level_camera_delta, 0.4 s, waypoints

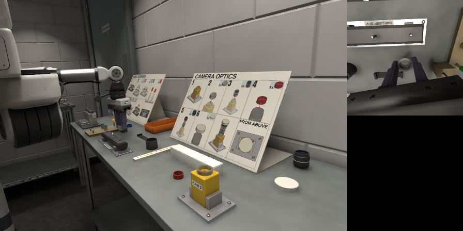R -239 227 871, 0 100 1, -72 -1 69, 33. Base. Camera 289, -1 22 98, 100 6 0

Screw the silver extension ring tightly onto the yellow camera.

R579455438500469499468 B500500500
